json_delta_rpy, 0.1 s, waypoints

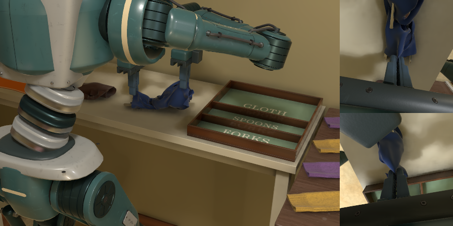R 405 -179 96, 0 3 -100, 100 -6 0, 4. L 402 -14 45, -1 0 -100, -100 9 1, 3. Base. Camera -886 -650 719, 82 33 -46, 38 -93 1

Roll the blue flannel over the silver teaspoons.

{"right": {"position": {"x": -2.8, "y": -2.0, "z": -1.7}, "rotation": {"roll": 0.8, "pitch": 0.0, "yaw": 0.0}}, "left": {"position": {"x": 2.2, "y": 4.4, "z": 15.2}, "rotation": {"roll": -0.3, "pitch": -0.1, "yaw": -0.5}, "grip": 0.04}, "base": {"forward": 0.0, "left": 0.1, "turn_left": 0.0}}
